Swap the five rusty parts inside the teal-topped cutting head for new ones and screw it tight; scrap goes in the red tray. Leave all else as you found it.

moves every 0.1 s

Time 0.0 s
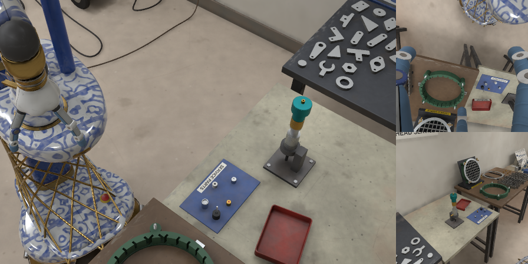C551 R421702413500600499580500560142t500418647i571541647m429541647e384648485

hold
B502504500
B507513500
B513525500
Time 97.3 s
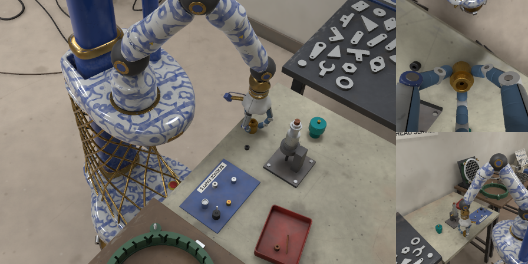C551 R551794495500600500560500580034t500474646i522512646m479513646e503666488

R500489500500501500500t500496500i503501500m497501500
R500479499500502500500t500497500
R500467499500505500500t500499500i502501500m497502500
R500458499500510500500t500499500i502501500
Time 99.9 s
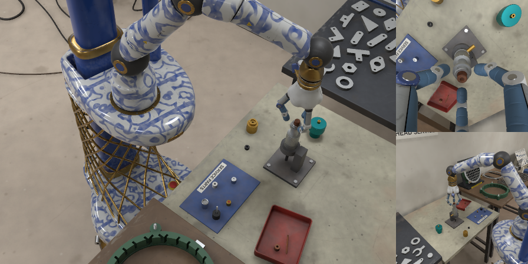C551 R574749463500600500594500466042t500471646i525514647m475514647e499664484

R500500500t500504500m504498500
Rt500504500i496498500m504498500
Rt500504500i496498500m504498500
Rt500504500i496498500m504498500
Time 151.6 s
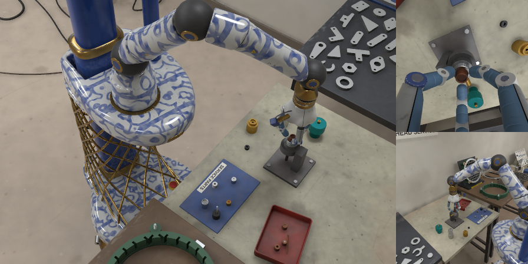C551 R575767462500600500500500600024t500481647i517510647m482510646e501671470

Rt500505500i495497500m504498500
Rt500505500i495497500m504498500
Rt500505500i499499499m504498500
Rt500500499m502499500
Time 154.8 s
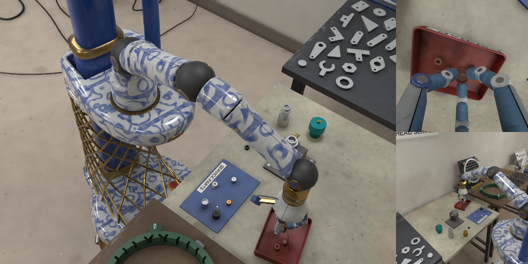C551 R564786400500600500559500581014t500486646i513508647m486508646e502697446

R500516500
R500513500
R500509500
R500504500
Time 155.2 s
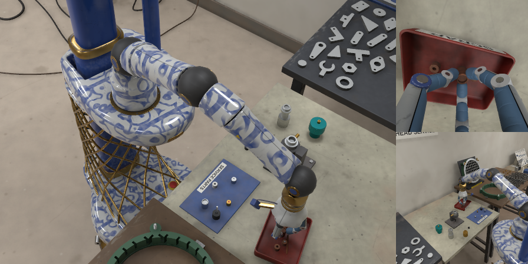C551 R564793400500600500564500577014t500486646i513508647m486508646e503700445

hold
hold
Rt500505498i493495497m506496497
Rt500499500i499500500m501500500
Ri501500500m499500500
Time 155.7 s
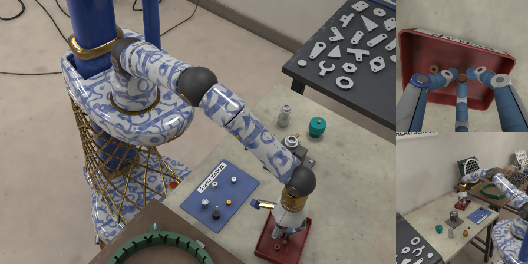C551 R564793400500600500564500577016t500485647i513508647m486508646e503700445

Rt500499500i501501500m499501500
Rt500498500i502501500m498501500
R499499500t500497500i502501500m498501500
R500489500t500494500i506503500m495503500
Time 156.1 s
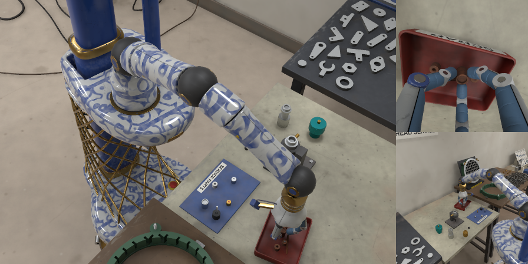C551 R564792400500600500564500577021t500482647i516509647m483509646e503699445

R499478500i505503499
R494470503500495500500m497502500
R487468506500490500500
R474471511500488500500
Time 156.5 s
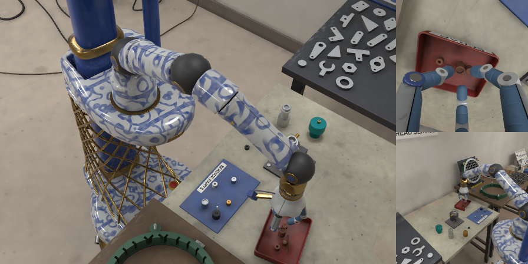C551 R560780402500600500556500583030t500477647i520512646m480512646e499691447

R462477515500487500500
R454485519500487500500
R450492521501488501500
R449498522501488501500
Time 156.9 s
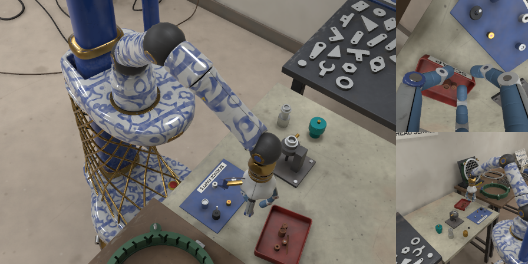C551 R540774410500600499539500592030t500477647i520512646m480512646e484674452

R449501522501487500500
R450504521501487500500
R453508520500488501500
R460512517500488501500
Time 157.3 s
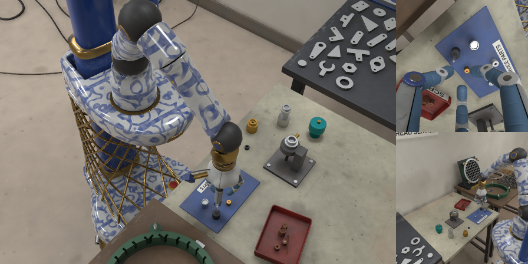C551 R519777419500600499521501598030t500477647i520512646m480512646e471664459

R469514513501488500500
R481515508501488500500
R490515504500488501500
R496509501500492501500
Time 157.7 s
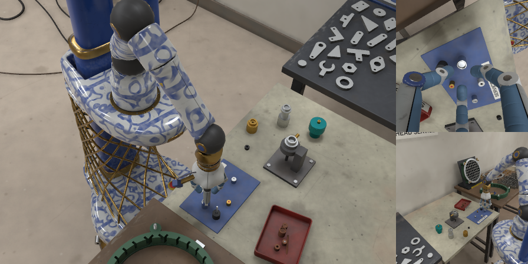C551 R511783422500600500503500600030t500477647i520512646m480512646e467663459

hold
R500500500
hold
R500501500
R499506499500501500500
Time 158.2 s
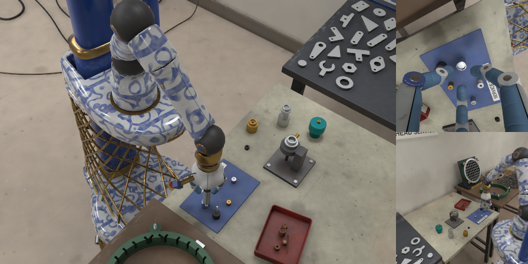C551 R511784422500600500503500600030t500477647i520512646m480512646e467663458

R499512498
R499516498
R499517499
R500515500
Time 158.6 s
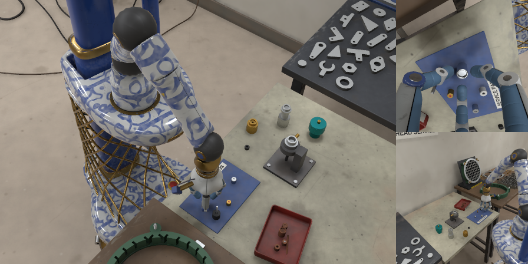C551 R511790421500600500503500600030t500477647i520512646m480512646e468667454

R500512500
R500506500
hold
R500500500
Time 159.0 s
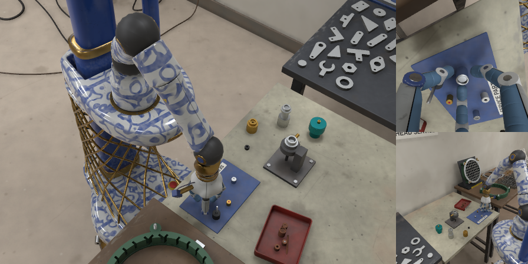C551 R511793421500600500503500600030t500477647i520512646m480512646e470668453

hold
Rt500503500i498499500m502499500
Rt500505500i496498500m504498500
Rt500505500
Rt500505500i496498500m504498500
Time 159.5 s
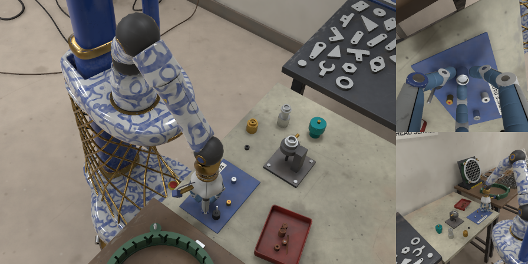C551 R511794421500600500503500600025t500481647i518511647m482510646e470668453

Rt500505500i496497500m504498500
Rt500505500i496497500m504498500
Ri496497500m504498500
Rt500503498i496498498m504498498
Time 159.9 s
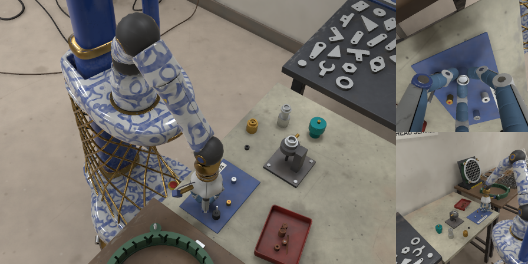C551 R511793421500600500503500600017t500485647i515509647m485509647e470668453

Rt500509495i489493494m511493494
Rt500514492i482490489m517490489
R500499500t500515492i481489488m518489488
R500491500
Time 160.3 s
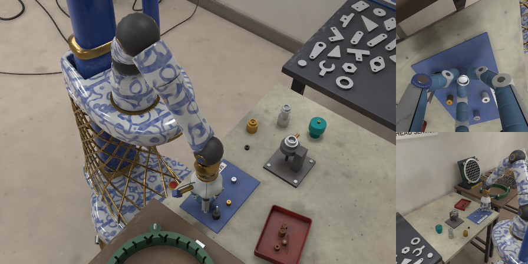C551 R511794421500600500503500600014t500486646i514508646m487508646e470668453

R501482501m517490490
R504471503
R509464505
R518461511
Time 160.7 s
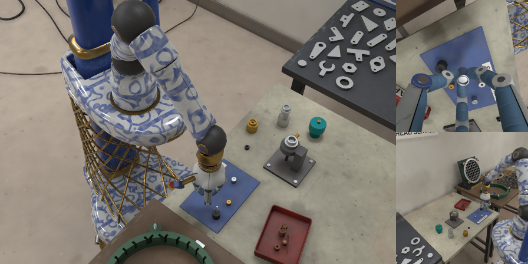C551 R512784422500600500503500600014t500487646i514508646m487508646e467663459

R526462517501499500500
R533467521
R538474524
R541479526500499500500
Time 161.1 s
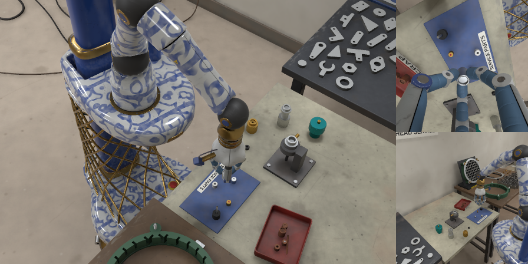C551 R527767431500600500503500600014t500487646i514508646m487508646e470658467

R542484527
R543487527
R544490528
R544492528501499500500
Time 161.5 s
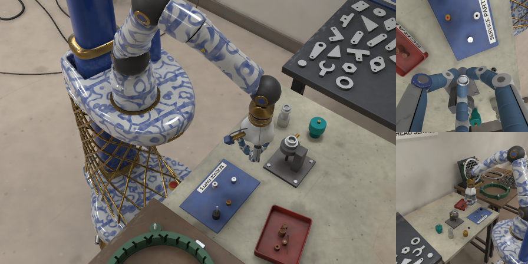C551 R543762442500600500502500600014t500487646i514508646m487508646e479660469

R544492528
R542494527
R540495526
R535498522500499499500
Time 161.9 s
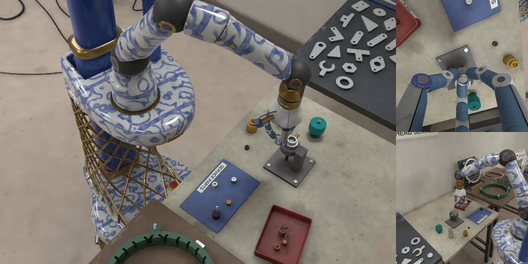C551 R564758456500600500501500600014t500487646i514508646m487508646e490665469

R529501518
R520504513500499500500
R513506508
R506504504
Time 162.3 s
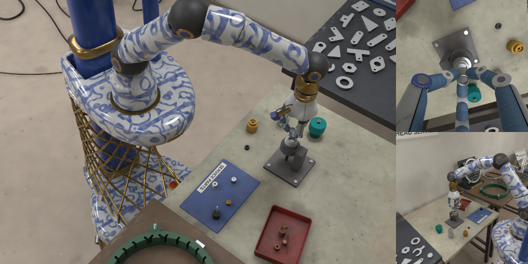C551 R574760462499600500500500600014t500487646i514508646m487508646e498669470

R501501501500500499500
hold
Ri481491488
R500500500
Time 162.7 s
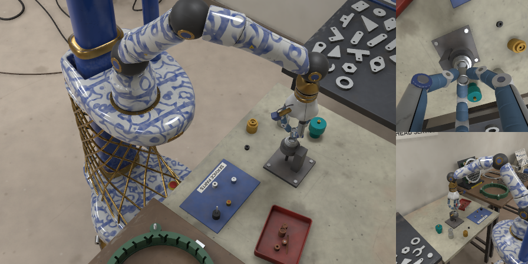C551 R574760462500600500500500600014t500487646i514508646m487508646e498669470

R500506499
R499512498
R499513498
R499511500
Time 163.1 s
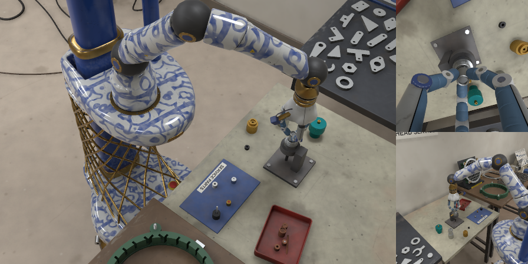C551 R574765462500600500500500600014t500487646i514508646m487508646e499671469

R499508500
R500506499
R500503500
hold
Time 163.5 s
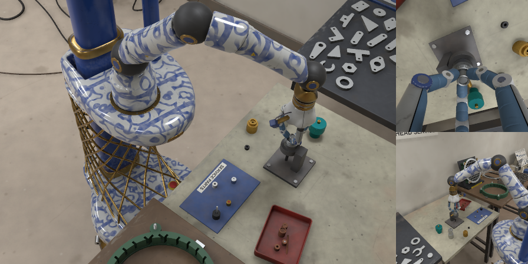C551 R574767462500600500500500600014t500487646i514508646m486508646e500672468

hold
Rt500510495i486492492m513492492
R499500499500499500500t500503499i495497498m505497498
Rt500499500i501500500m499500500
Rt500499500i501501500m499501500
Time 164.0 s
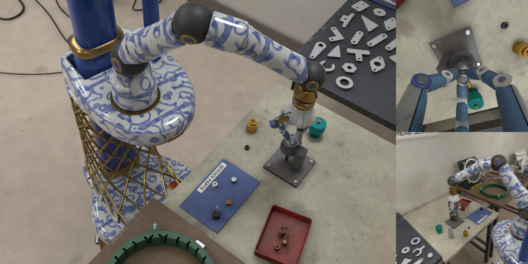C551 R574767462500600500499500600016t500486646i514509646m485508646e500671468

R500500500t500498500i501501500m499501500
R500498500500501500500t500498500i502501500m498501500
R500489500t500494500i504502500m496502500
R499481500t500494500i504502500m496502500
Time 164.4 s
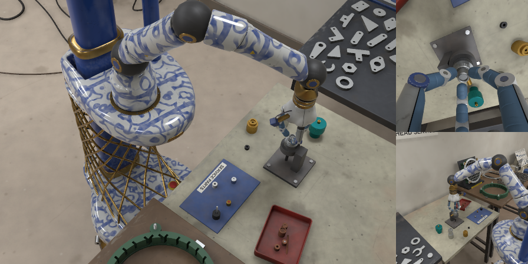C551 R574764462500600500500500600024t500481646i517511646m482510646e500671469

R496479497i502501500
R493482494i501500500m499500500
R484491488t500499500
R475500480
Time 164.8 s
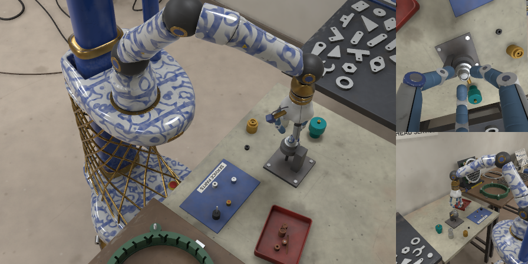C551 R569759457500600500500500600029t500478646i519511647m480511646e495667469

R468509474
R464515470
R462520469
R462522470
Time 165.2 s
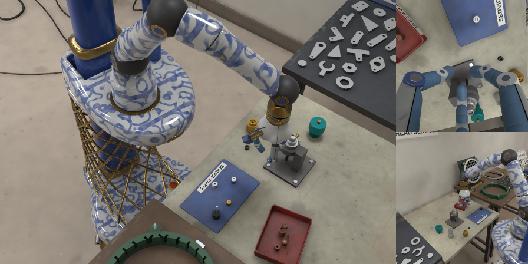C551 R553766444500600500500500600029t500478646i519511647m480511646e486664466

R463523470
R464523470
R465524471
R467524474
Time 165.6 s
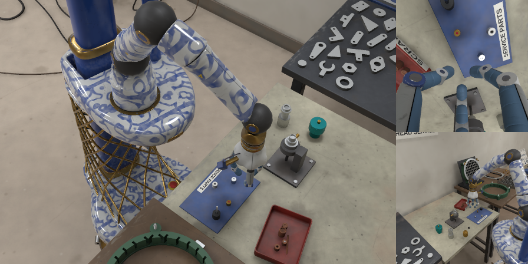C551 R538777431500600500499500600029t500478646i519511647m480511646e479665460

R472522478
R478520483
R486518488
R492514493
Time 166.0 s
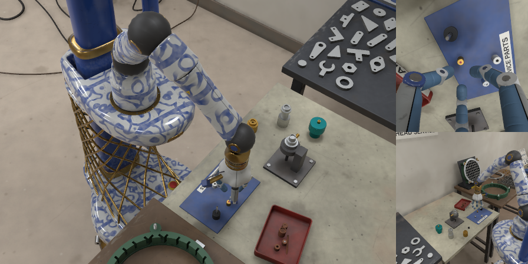C551 R529785424500600500499500600029t500478646i519511647m480511646e476668455

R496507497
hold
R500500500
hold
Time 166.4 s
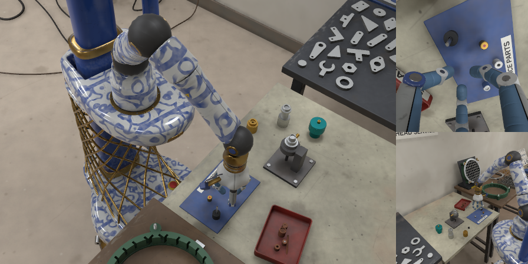C551 R528787424500600500499500600029t500478646i519511647m480511646e476669454

hold
hold
hold
R498491501t500501500i499499500m501500500
